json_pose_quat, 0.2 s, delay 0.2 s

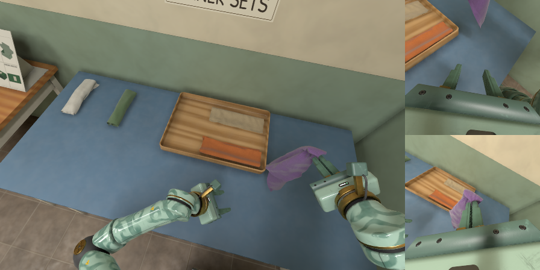R 496 -64 419, 85 18 -50, 44 -76 48, 3. L 410 134 173, 38 -61 -70, -85 -52 0, 50. Base. Camera 215 200 874, 53 8 -85, 22 -97 5
{"right": {"position": [0.496, -0.064, 0.419], "rotation": [0.094, 0.799, 0.332, 0.493], "gripper": 0.003}, "left": {"position": [0.410, 0.134, 0.173], "rotation": [0.189, 0.804, -0.450, 0.340], "gripper": 0.050}, "base": [0.000, 0.000, 0.000]}

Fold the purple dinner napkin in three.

{"right": {"position": [0.511, -0.066, 0.420], "rotation": [0.051, 0.834, 0.216, 0.505], "gripper": 0.004}, "left": {"position": [0.413, 0.121, 0.180], "rotation": [0.177, 0.817, -0.423, 0.349]}}
